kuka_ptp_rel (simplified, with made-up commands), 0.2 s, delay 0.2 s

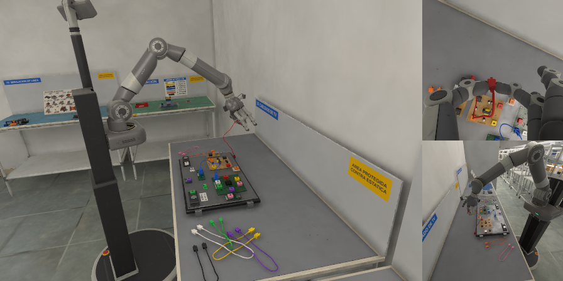R joints -2 36 -25 94 12 39 48, 712 -200 253, 33 -14 -93, -2 -99 15, 9, tips 0 -19 157, 30 95 176, 0 13 160, -30 95 176. Torso joints 882. Base. Camera -148 -1444 739, 43 83 -36, 87 -48 -6

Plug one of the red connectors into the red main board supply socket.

PTP_REL {A1 2.89, A2 5.83, A3 -4.07, A4 -8.58, A5 -0.72, A6 8.26, A7 6.45}
GRIP(0.0)
